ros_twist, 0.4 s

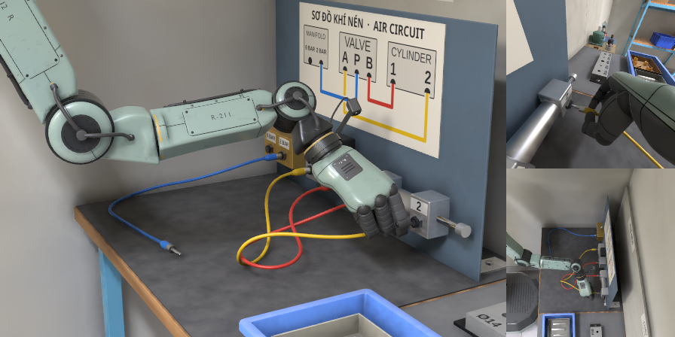R 688 -215 71, 44 -2 -90, -4 -100 0, 0, tips 23 41 128, 24 68 132, 8 54 76, -13 52 67. Base. Camera -61 -1203 556, 43 85 -29, 89 -46 -2

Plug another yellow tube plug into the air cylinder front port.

twist: {linear: {x: 0.030, y: 0.007, z: 0.005}, angular: {x: 0.00, y: 0.00, z: 0.00}}
gripper: {position: 0.001}
thumb: {thumb_x: 0.003, thumb_y: 0.027, thumb_z: -0.015}
index: {index_x: 0.007, index_y: -0.026, index_z: -0.017}
middle: {middle_x: 0.000, middle_y: 0.000, middle_z: 0.000}
ring: {ring_x: 0.000, ring_y: 0.000, ring_z: 0.000}
cmd_vel: {linear: {x: -0.001, y: 0.000}, angular: {z: -0.001}}
